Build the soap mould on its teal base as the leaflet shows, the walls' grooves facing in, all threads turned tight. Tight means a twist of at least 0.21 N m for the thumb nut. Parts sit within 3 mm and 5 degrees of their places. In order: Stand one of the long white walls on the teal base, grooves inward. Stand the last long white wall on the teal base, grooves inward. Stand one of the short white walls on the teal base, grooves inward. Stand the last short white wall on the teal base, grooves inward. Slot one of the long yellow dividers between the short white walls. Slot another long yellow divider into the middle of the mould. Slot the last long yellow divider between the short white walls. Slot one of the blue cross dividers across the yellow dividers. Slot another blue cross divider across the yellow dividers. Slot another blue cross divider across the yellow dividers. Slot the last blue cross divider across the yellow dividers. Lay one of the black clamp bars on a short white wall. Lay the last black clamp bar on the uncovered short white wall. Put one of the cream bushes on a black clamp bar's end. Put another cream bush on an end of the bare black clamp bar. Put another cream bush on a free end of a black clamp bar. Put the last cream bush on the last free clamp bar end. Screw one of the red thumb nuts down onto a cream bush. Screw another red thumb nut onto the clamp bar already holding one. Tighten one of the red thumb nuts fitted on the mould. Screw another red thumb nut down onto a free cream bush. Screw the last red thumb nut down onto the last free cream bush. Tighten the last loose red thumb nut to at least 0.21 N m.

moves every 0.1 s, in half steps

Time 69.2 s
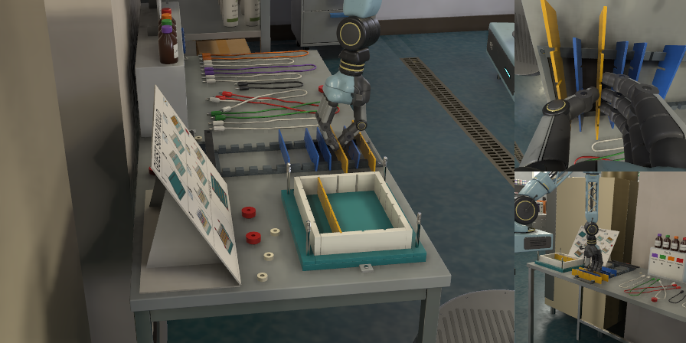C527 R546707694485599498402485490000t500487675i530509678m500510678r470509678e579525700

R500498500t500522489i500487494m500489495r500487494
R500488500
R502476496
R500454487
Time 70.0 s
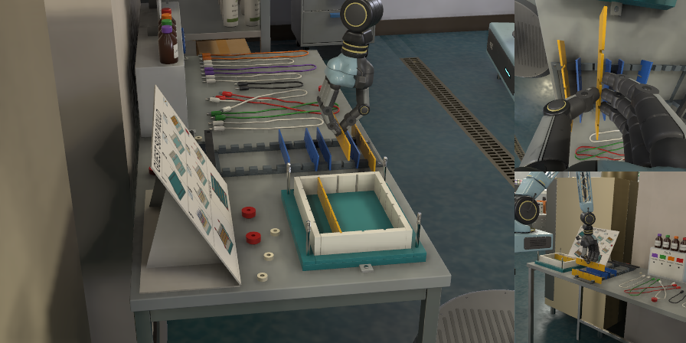C527 R545691683485599498402485490000t500488675i530509678m500509677r470509678e591513686

R499462394499500497500e539476412
R498474382e529488419
R498484373e521496422
R499492365e517502422
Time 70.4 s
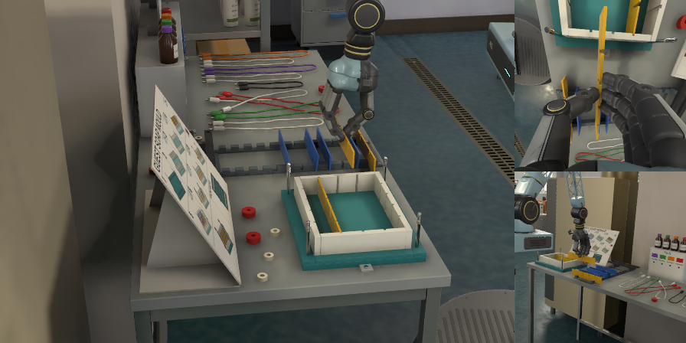C527 R545686659486599497402486490000t500488675i530509678m500509677r470509678e597510669

R499496360497500501500e512508426
R498500362e511512430
R498502367
R499502369
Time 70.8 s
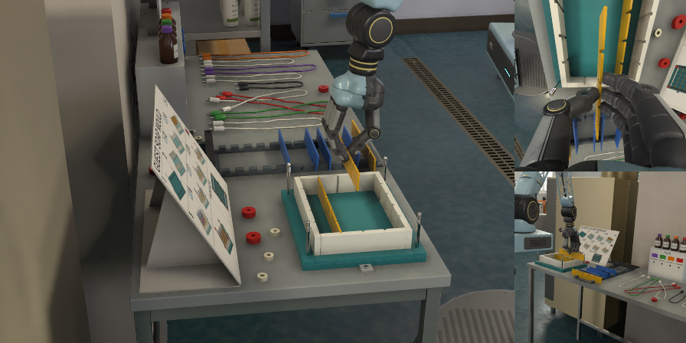C527 R544686635486599497402485490000t500488675i530509678m500509677r470509678e600512653

R498504376497498501500
R497504388
R498506409
R500508429
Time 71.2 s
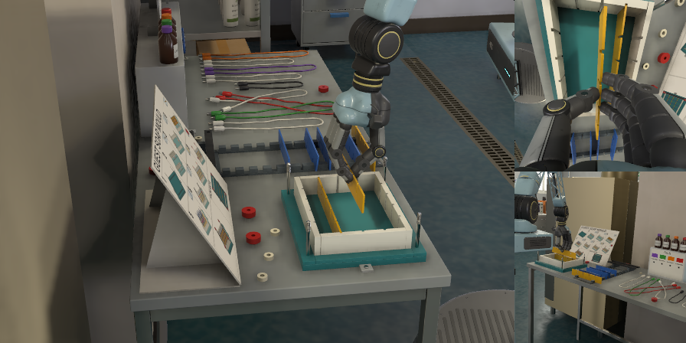C527 R544687611485599496402485489000t500488675i530509678m500509677r470509678e603516639

R501510454
R498510475
R500506491
R499502497498500499500
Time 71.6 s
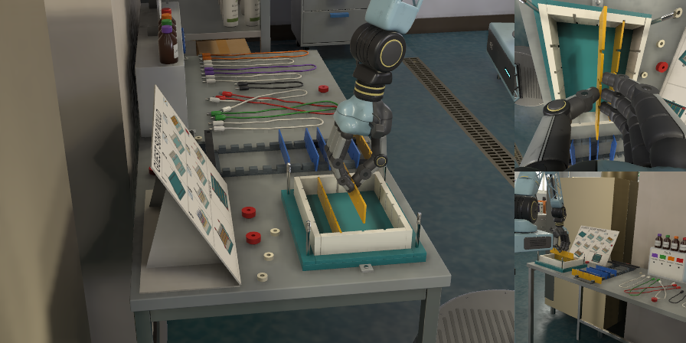C527 R544689605485599496402485489000t500488675i530509678m500509677r470509678e603519634

hold
hold
hold
hold
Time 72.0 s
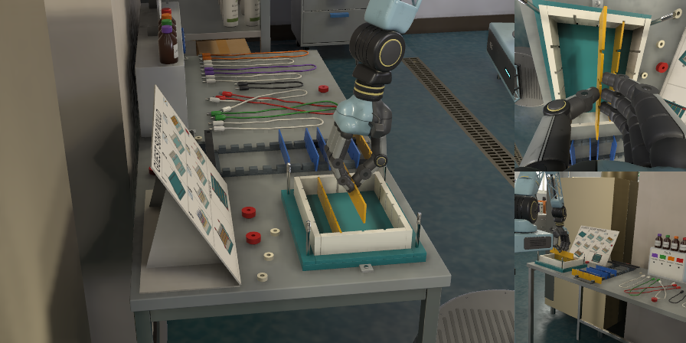C527 R544689606486599495402485489000t500488675i530509678m500509677r470509678e602519634

hold
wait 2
R501506498501500498500
R501512498501502498500
R501512498501502498500
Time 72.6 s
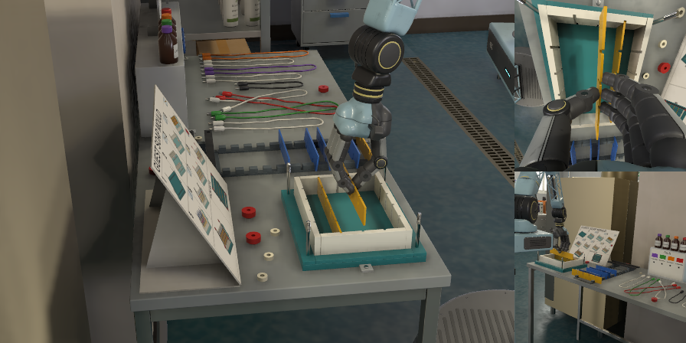C527 R544690605486599496402486490000t500488675i530509678m500509677r470509678e602520634

R501508498
R498504499
R496502500
R493502501
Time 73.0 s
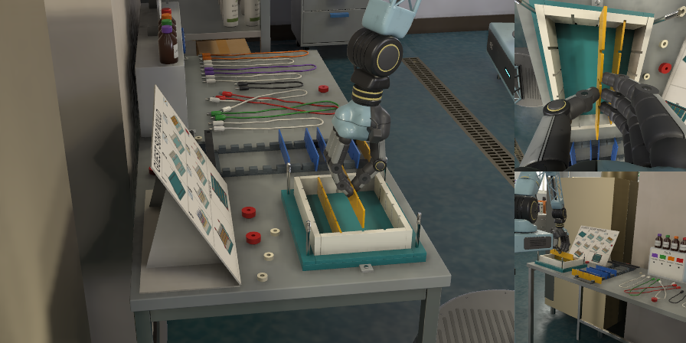C527 R543692605487599496401486490000t500488675i530509678m500509677r470509678e601521633

R495500502
R499502502
R504506502498498499500
R506508501500496500500
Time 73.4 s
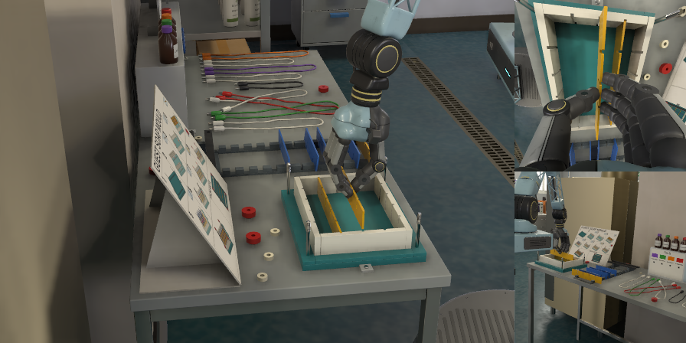C527 R543692605487599495401487489000t500488675i530509678m500509677r470509678e600521634

R504508502
R503504499500500500500
R498502499500504500500
R495500502500504500500
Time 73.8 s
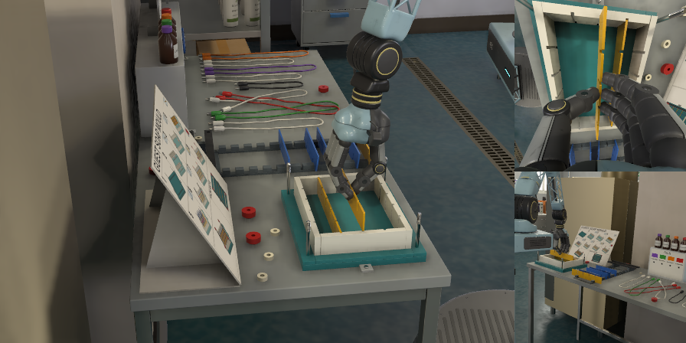C527 R543693605487599496401487490000t500488675i530509678m500509677r470509678e599522633

R496500500500504500500
R498502499502502501500
R501502498504498500500
R504504497
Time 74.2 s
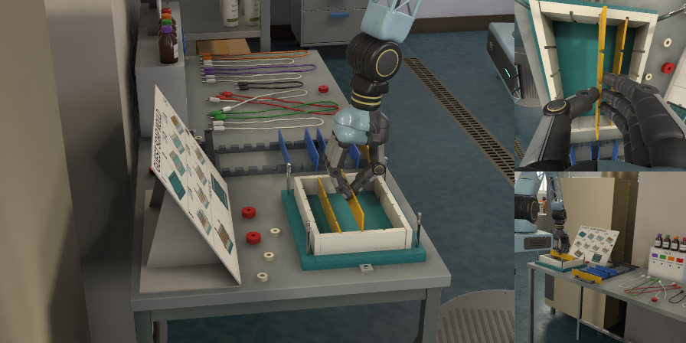C527 R543694605487599497401487490000t500488675i530509678m500509677r470509678e600522631

R503504499504498500500
R502504501502500501500
hold
hold
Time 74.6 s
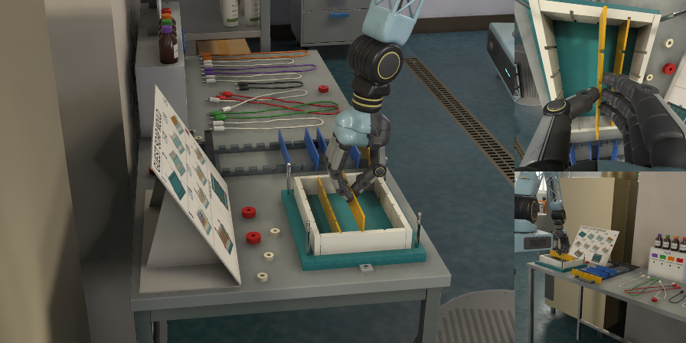C527 R543694605487599498401487490000t500488675i530509678m500509677r470509678e600523629

hold
R500510500
R498520499501500498500
R498530499
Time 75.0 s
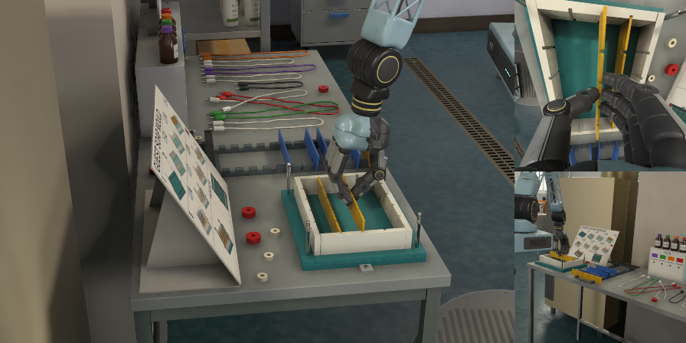C527 R543697605488599499401487490000t500488675i530509678m500509677r470509678e599524629

R500532500
R502528501
R502522501
R500512500
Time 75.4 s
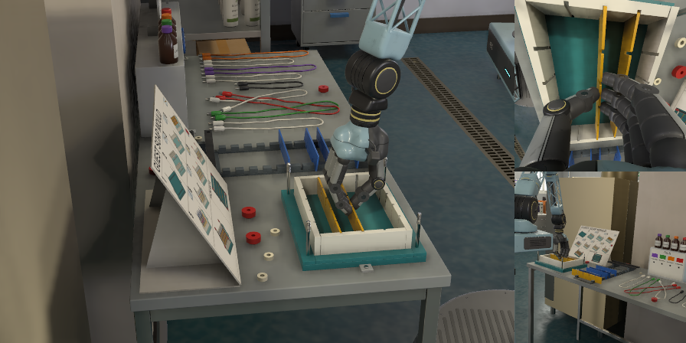C527 R543702605488599499401488490000t500488675i530509678m500509677r470509678e596528627

R500508500
hold
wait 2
Rt500516493i500490496m500492497r500490496
R502500501t500505498i500496499m500497499r500496499
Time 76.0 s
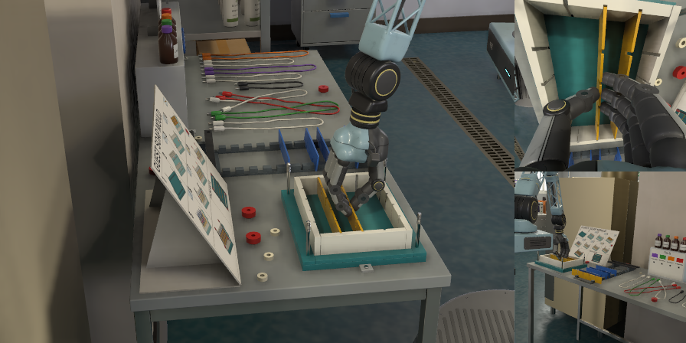C527 R543703605488599499401487490000t500488675i530509678m500509677r470509678e595529626

R502498501t500499500i500501500m500501500r500501500
hold
R499498502m500501500
R499496502t500500499i500501500m500501500r500501500
